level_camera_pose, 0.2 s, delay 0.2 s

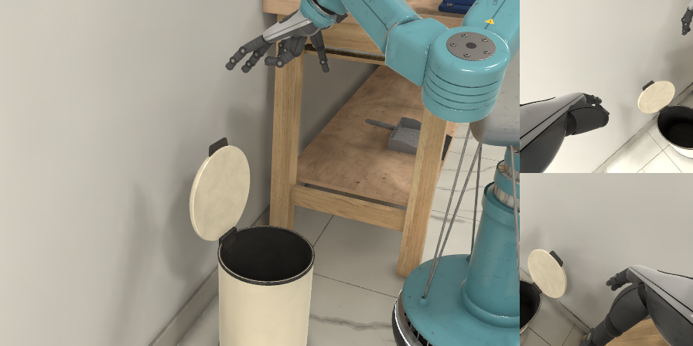R 119 436 1391, 0 100 0, -91 0 41, 96, tips 15 -12 123, 21 106 124, 4 106 125. L 51 341 986, 0 100 0, 91 0 -42, 41, tips 27 -83 90, 25 -128 112, 5 -150 105. Camera 1217, 1 47 88, 100 -2 0
R530609598500600500409500541096t500500500i500500500m500500500 L513585496500600500591500458041t500500500i500500500m500500500

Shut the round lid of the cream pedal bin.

R527603591 L504595516503600497584496446047t496501500i501489490m500498498
